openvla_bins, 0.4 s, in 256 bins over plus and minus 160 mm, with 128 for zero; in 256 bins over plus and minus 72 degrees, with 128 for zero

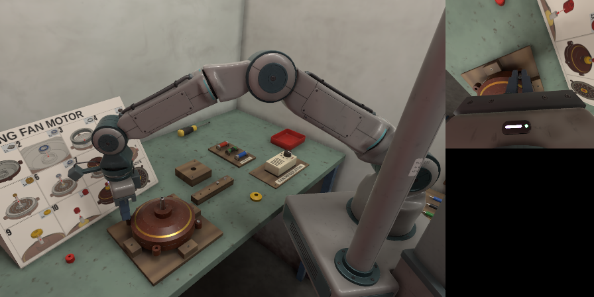R -248 164 722, -5 87 50, -47 -46 75, 8. Camera 590, 5 -86 -51

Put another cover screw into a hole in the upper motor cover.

128 132 130 128 128 128 1
